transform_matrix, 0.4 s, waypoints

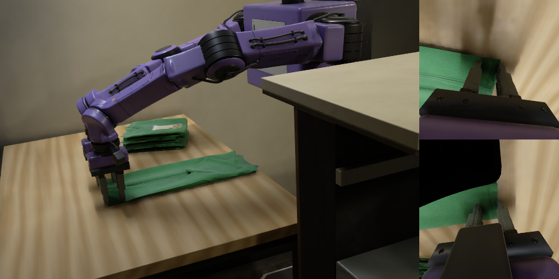R 617 -64 17, 0 0 -100, 100 1 0, 31. L 618 62 17, 1 0 -100, 100 0 1, 31. Base. Camera 739 1207 526, -31 -90 -32, -93 35 -8
right matrix: -0.007 1.000 0.002 0.617 1.000 0.007 -0.001 -0.064 -0.001 0.002 -1.000 0.017; gripper: 0.031
left matrix: -0.001 1.000 0.005 0.618 1.000 0.001 0.001 0.062 0.000 0.005 -1.000 0.017; gripper: 0.031
base: 0.000 0.000 0.000

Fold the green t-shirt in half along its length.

right matrix: 0.001 1.000 0.004 0.614 1.000 -0.001 -0.001 -0.065 -0.001 0.004 -1.000 0.015; gripper: 0.024
left matrix: -0.001 1.000 0.006 0.614 1.000 0.001 0.001 0.062 0.001 0.006 -1.000 0.015; gripper: 0.024
